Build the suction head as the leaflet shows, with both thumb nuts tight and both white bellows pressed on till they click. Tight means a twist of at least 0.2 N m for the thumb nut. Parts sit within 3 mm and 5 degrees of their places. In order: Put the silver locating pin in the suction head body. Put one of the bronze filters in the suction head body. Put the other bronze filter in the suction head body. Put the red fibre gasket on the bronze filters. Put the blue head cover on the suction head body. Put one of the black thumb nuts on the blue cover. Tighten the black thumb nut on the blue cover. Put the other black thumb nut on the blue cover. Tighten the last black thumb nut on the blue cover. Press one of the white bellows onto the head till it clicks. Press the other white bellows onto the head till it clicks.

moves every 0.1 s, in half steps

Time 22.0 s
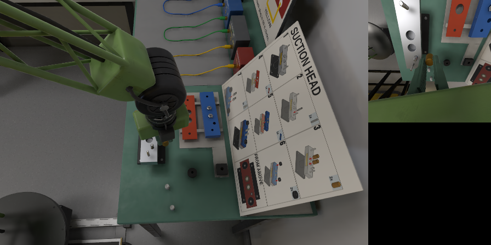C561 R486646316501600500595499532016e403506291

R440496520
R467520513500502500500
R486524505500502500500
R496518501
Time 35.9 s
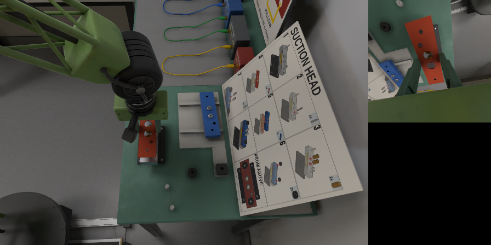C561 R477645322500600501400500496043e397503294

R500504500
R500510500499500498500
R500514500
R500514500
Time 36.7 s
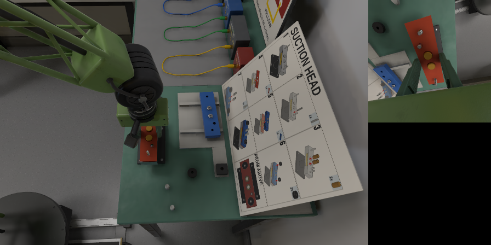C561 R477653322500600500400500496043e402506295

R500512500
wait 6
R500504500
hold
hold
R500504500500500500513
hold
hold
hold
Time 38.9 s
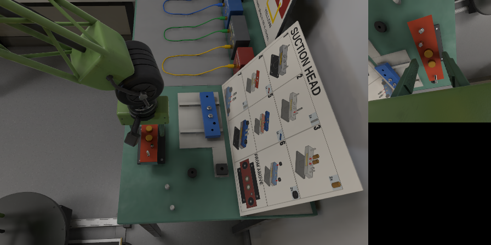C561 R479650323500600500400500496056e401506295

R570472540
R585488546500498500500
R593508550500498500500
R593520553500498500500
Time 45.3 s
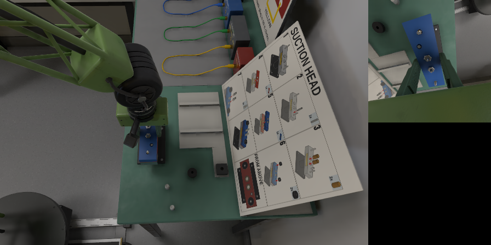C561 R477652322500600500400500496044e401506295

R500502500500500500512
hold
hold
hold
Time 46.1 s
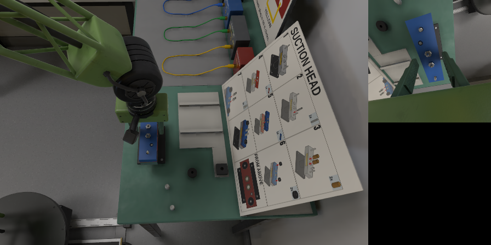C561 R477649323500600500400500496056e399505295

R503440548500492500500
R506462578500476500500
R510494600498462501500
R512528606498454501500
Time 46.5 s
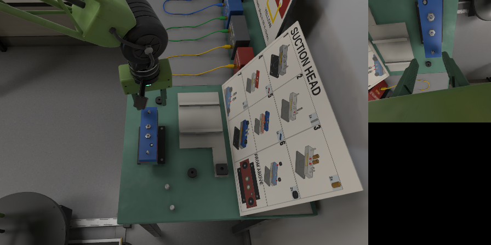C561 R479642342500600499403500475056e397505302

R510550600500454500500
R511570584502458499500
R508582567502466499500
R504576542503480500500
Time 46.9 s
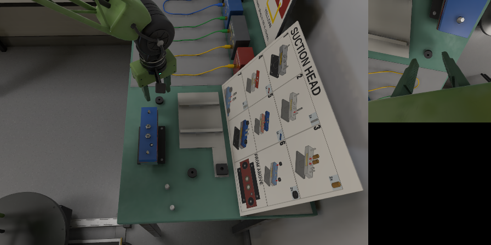C561 R481657359500600500414500448056e406514315

R502562523
R502542509
R500528503
R499512498
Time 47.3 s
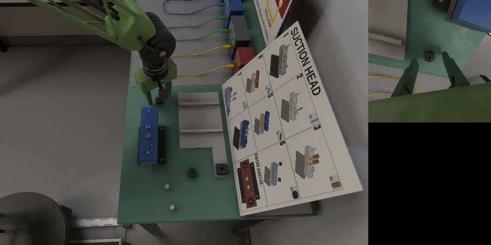C561 R481666361500600500415500447056e411519320

hold
R500500500
hold
R500502500499500498481
R500510500
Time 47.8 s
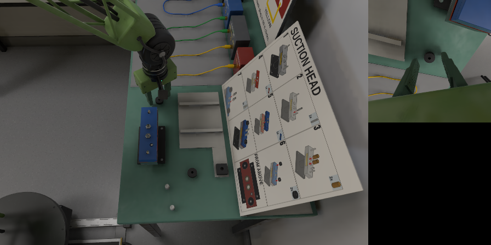C561 R481666361501600500415500447046e412520320

R501520502
R501524502
R500522500
hold
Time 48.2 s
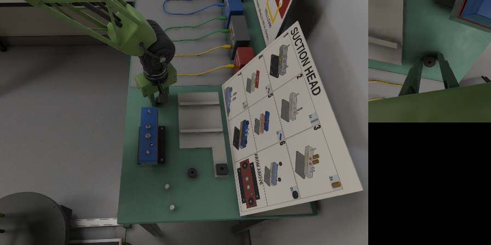C561 R481671361500600500415500447037e414522322

hold
R500500500
hold
hold
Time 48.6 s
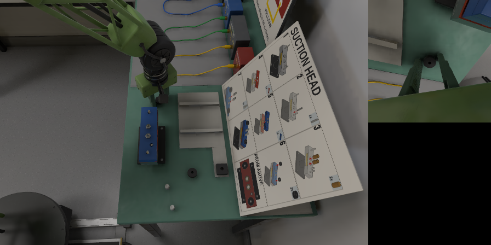C561 R481671361501600500415500447037e414522322

hold
R500500500500500500463
hold
hold
hold
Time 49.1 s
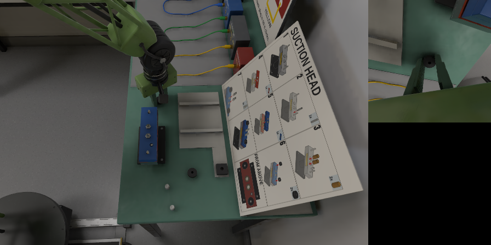C561 R481671361501600500415500447025e414522322

hold
hold
R500492500500496500500
R499480498500490500500
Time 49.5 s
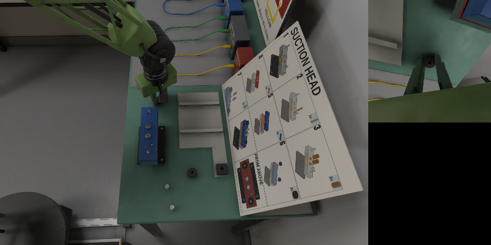C561 R481671361500600500415500447024e414522322

R498460494500474500500
R498440484500452500500
R495428471498438501500
R491426459498432501500
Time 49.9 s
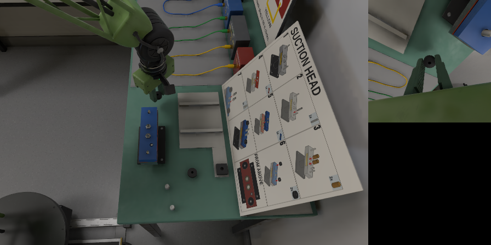C561 R481658357500600500438500422024e408515316

R490432450500428500500
R488436441500428500500
R487448437500432500500
R486468438498438501500
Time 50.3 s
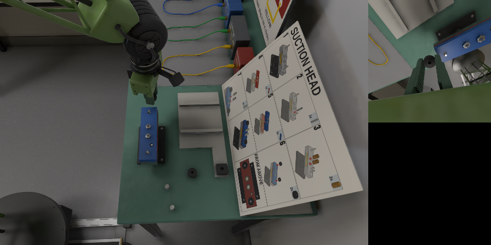C561 R478645345501600500487500401024e398507305

R490490450498450501500
R495510474500466500500
R499516488500482500500
hold
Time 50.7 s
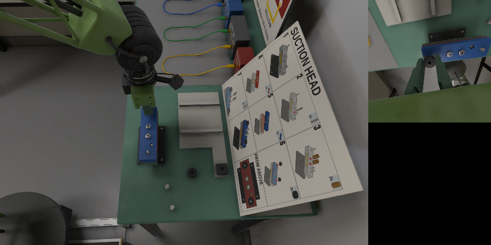C561 R477645338500600500515500401024e397505301

R500502500500498500500
hold
R500500500
R500502500
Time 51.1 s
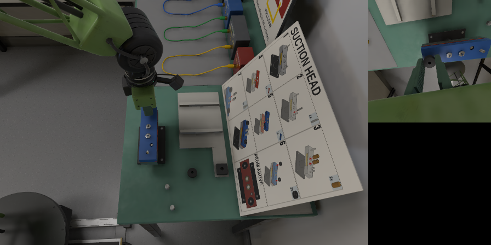C561 R477645337500600500516500401024e398505301

R500508500
R500514500
R500514500
R500512500
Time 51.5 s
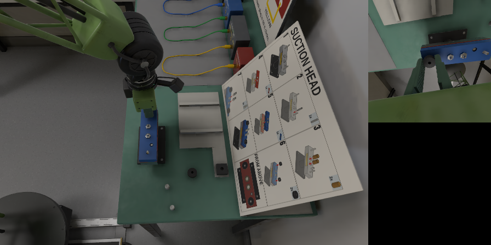C561 R477648338500600500515500401024e399506302

hold
hold
R500504500500534500500
R500504500500568500500
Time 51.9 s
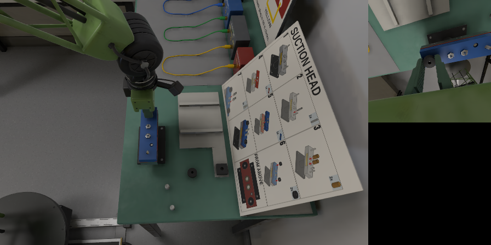C561 R477648338500600500498500400024e399506302

R500504500498578501500
R500504500498580501500
R500504500500580500500
R500504500500580500500
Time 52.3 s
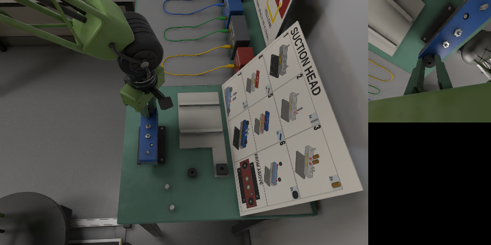C561 R477648338500600500441500419024e399506302

R500504500500580500500
R500504500500580500500
R500504500500580500500
R500504500500580500500
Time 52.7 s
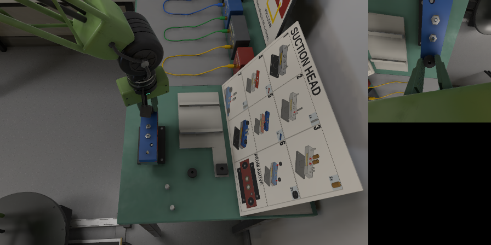C561 R477648338500600500408500460024e399506302

R500504500500580500500
R500504500500582500500
R500504500500582500500
R500504500500580500500
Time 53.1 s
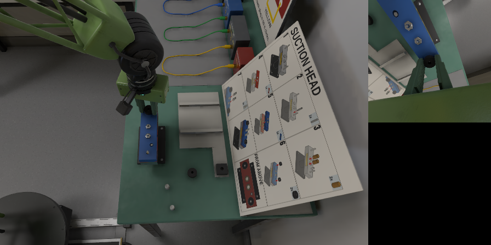C561 R477648338500600499404500528024e399506302

R500504500500580500500
R500504500500580500500
R500504500500580500500
R500504500500580500500
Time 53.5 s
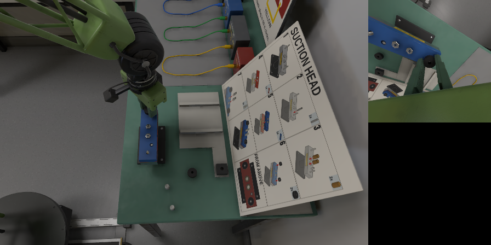C561 R477648338500600499437500578024e399506302

R500504500500580500500
R500504500500580500500
R500504500502580499500
R500504500502580499500
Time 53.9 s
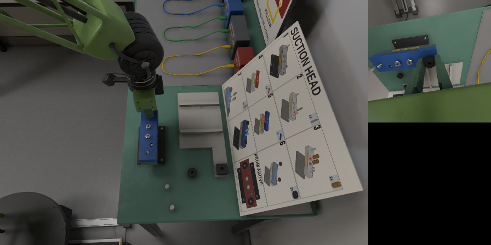C561 R477648338500600500485500599024e399506302

R500504500500580500500
R500504500501582502500
R500504500500582500500
R500502500500580500500
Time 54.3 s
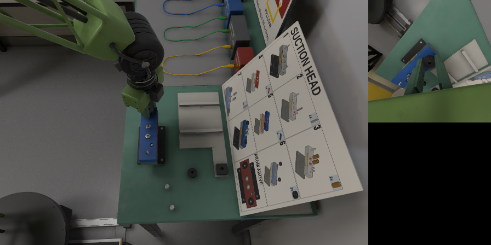C561 R477648338500600500545500589024e399506302

R500502500500580500500
R500502500500580500500
R500502500500580500500
R500502500500580500500
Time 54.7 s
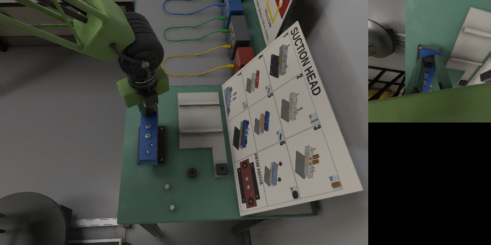C561 R477648338500600500591500541024e399506302

R500502500500580500500
R500502500500580500500
R500502500500580500500
R500502500500580500500
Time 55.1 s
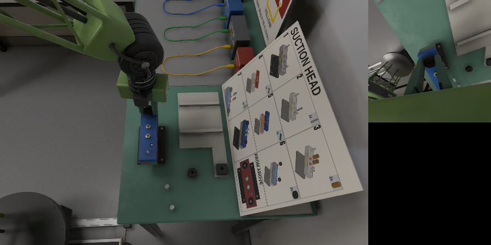C561 R477648338500600500598500481024e399506302

R500502500500580500500
R500502500500580500500
R500500500500580500500
R500500500500574500500
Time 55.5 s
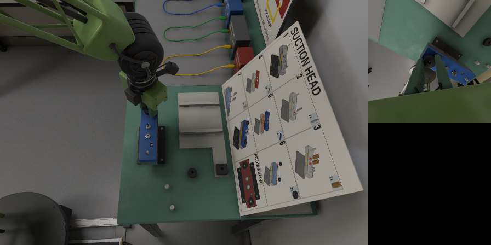C561 R477648338500600500570500429024e399506302

R500500500500546500500
R500500500500516500500
hold
hold
R500500500500500500510
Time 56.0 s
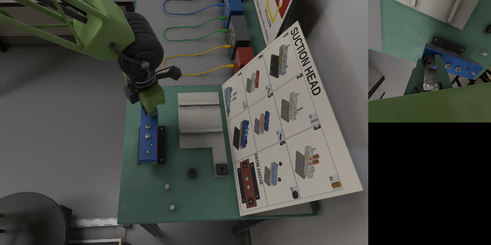C561 R477648338500600500560500420024e399506302

R500500500500500500508
hold
hold
R500500500500482500500
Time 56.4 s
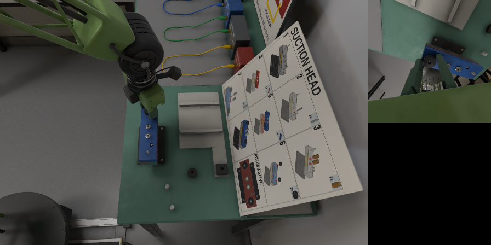C561 R477648338500600500560500420032e399506302

R500500500500450500500
R500500500500428500500
R500500500500422500500
R500500500500422500500
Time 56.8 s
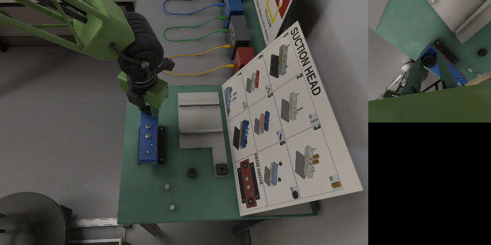C561 R477648338500600500590500456032e399506302

R500500500500422500500
R500500500500422500500
R500500500500420500500
R500500500500420500500
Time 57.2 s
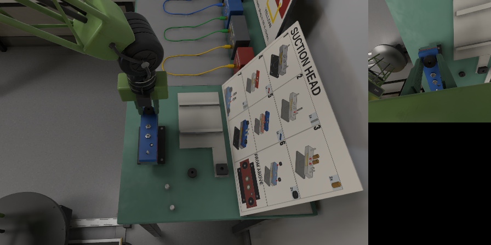C561 R477648338500600500599500516032e399506302

R500500500500422500500
R500500500500422500500
R500500500500422500500
R500500500500422500500
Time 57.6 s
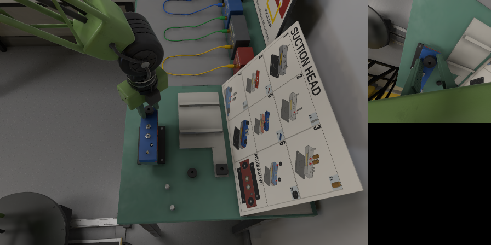C561 R477648338500600500577500564032e399506302

R500500500500422500500
R500500500500422500500
R500500500500422500500
R500500500500422500500
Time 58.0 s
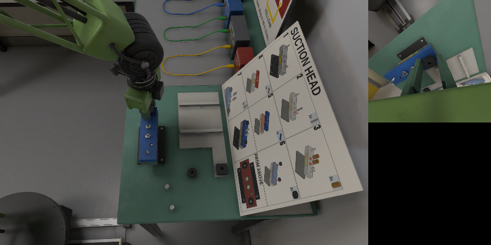C561 R477648338500600500520500598032e399506302

R500500500500422500500
R500500500500420500500
R500500500500420500500
R500500500500422500500
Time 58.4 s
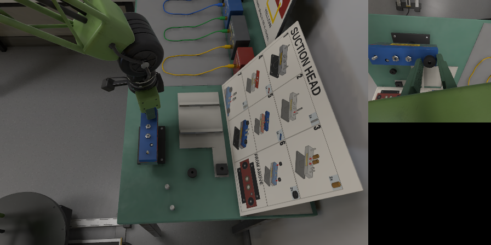C561 R477648338500600500460500592032e399506302

R500500500500422500500
R500500500500422500500
R500500500499422498500
R500500500499422498500
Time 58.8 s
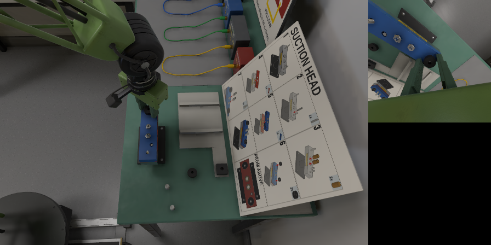C561 R477648338500600500415500553032e399506302

R500500500500422500500
R500500500500422500500
R500500500500422500500
R500500500500420500500
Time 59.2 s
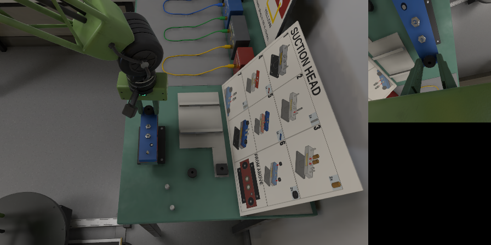C561 R477648338500600500400500495032e399506302

R500500500500420500500
R500500500500422500500
R500500500500422500500
R500500500500422500500
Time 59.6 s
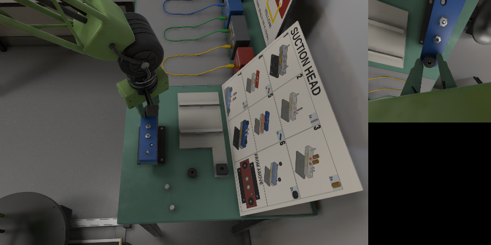C561 R477648338500600500421500439032e399506302

R500500500500422500500
R500500500500440500500
R500500500500472500500
hold
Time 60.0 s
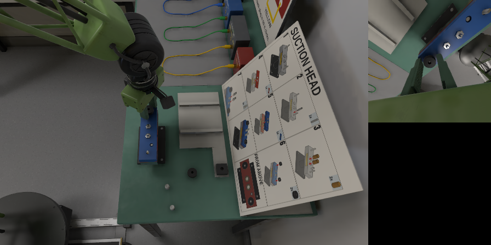C561 R477648338500600500454500411032e399506302

hold
R500500500500500500468
hold
hold
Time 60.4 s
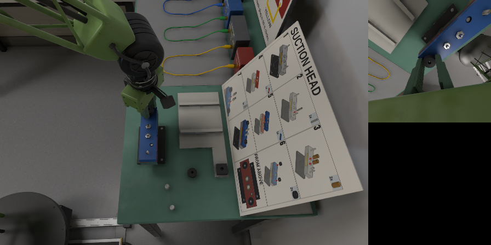C561 R477648338500600500454500411025e399506302

hold
hold
hold
R500500500500506500500
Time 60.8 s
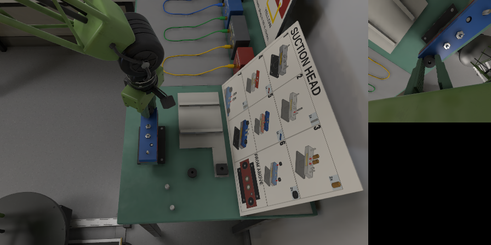C561 R477648338500600500454500411024e399506302

R500500500500534500500
R500500500500564500500
R500500500500576500500
R500500500500578500500
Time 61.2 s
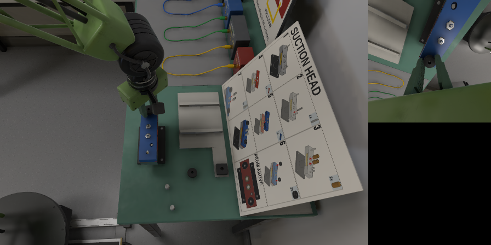C561 R477648338500600500422500437024e399506302

R500500500500580500500
R500500500500580500500
R500500500500578500500
R500500500500578500500
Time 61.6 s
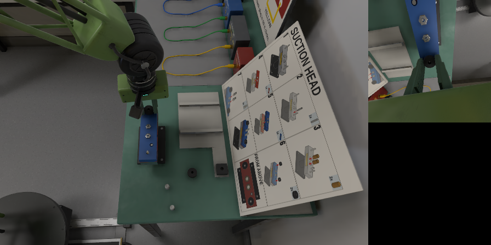C561 R477648338500600500401500485024e399506302

R500500500500578500500
R500500500500578500500
R500500500500578500500
R500500500500578500500
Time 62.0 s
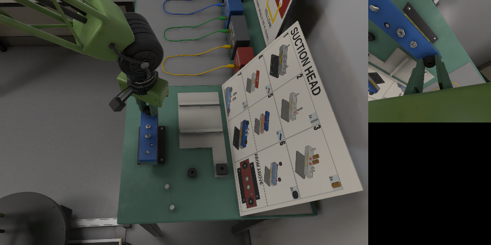C561 R477648338500600500414500551024e399506302

R500500500500580500500
R500500500500580500500
R500500500500578500500
R500500500500578500500
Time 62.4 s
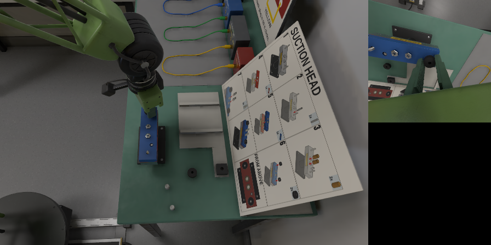C561 R477648338500600500458500591024e399506302

R500500500500578500500
R500500500500578500500
R500500500500578500500
R500500500500580500500
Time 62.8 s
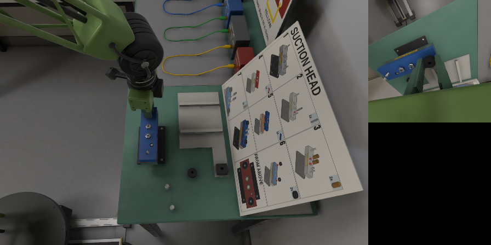C561 R477648338500600500517500599024e399506302

R500500500500580500500
R500500500500578500500
R500500500500578500500
R500500500500578500500
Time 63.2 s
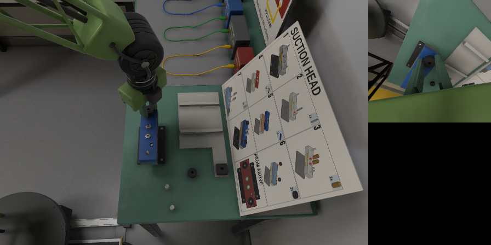C561 R477648338500600500571500571024e399506303

R500500500500578500500
R500500500500578500500
R500500500502580499500
R500500500502580499500
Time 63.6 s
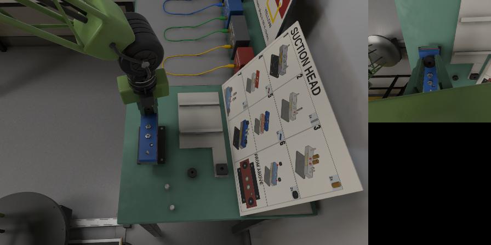C561 R477648338500600500598500518024e399506302

R500500500500578500500
R500500500500578500500
R500500500500578500500
R500500500500578500500
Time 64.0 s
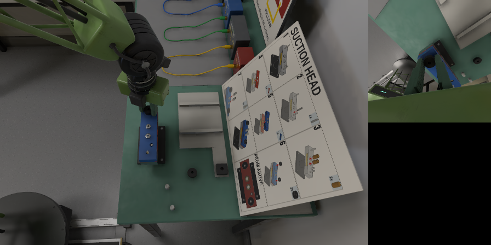C561 R477648338500600500594500466024e399506302

R500500500500578500500
R500500500500574500500
R500500500500546500500
hold
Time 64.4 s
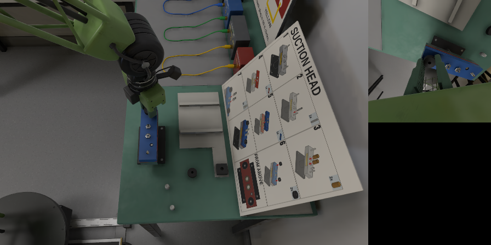C561 R477648338500600500560500420024e399506302

R500500500500502500500
hold
R500500500500500500510
R500500500500500500507
